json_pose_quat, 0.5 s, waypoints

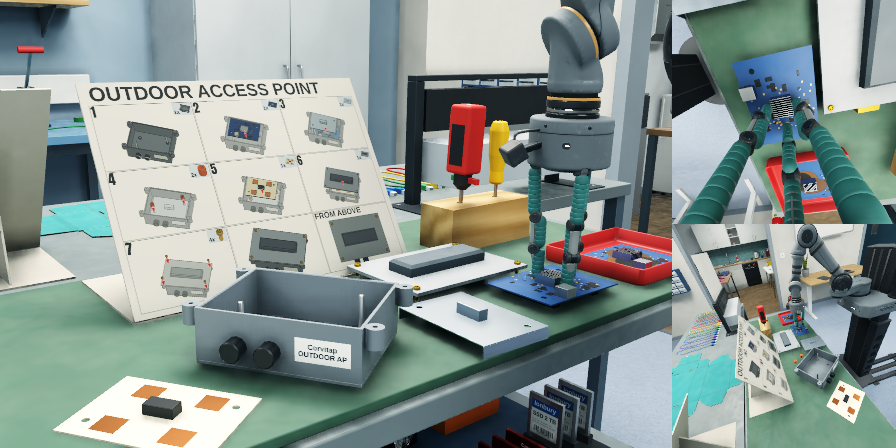R 449 -66 42, 1 -1 -100, 86 51 0, 36. Camera -75 696 314, 77 -59 -24, -60 -80 1
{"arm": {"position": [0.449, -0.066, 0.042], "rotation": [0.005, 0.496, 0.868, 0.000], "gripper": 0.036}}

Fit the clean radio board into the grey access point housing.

{"arm": {"position": [0.449, -0.066, 0.062], "gripper": 0.027}}
